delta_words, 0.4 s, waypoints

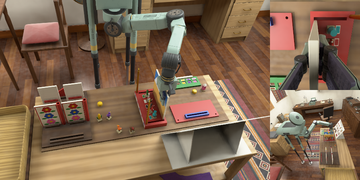R 188 887 753, 3 100 -6, -98 1 -21, 8. Base. Camera 1782, 3 74 68, 100 -5 0

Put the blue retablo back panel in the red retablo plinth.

R down 9 away 1 tipaway 0 close 7 B500500500
